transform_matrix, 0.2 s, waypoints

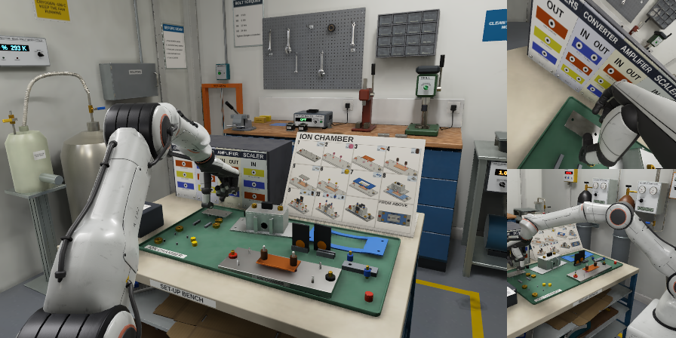R 829 251 46, 0 0 -100, 100 -8 0, 31, tips 22 30 158, 23 103 160, 9 61 105, -14 57 94, -31 55 84. Base. Camera -169 -343 491, 88 40 -27, 40 -91 -3
matrix: 0.077 0.997 0.001 0.829 0.997 -0.077 -0.001 0.251 -0.001 0.001 -1.000 0.046; gripper: 0.031; thumb: 0.022 0.030 0.158; index: 0.023 0.103 0.160; middle: 0.009 0.061 0.105; ring: -0.014 0.057 0.094; little: -0.031 0.055 0.084
base: 0.000 0.000 0.000

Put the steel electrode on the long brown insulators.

matrix: 0.077 0.997 0.000 0.829 0.997 -0.077 -0.001 0.250 -0.001 0.000 -1.000 0.028; thumb: 0.023 0.030 0.158; little: -0.030 0.056 0.084
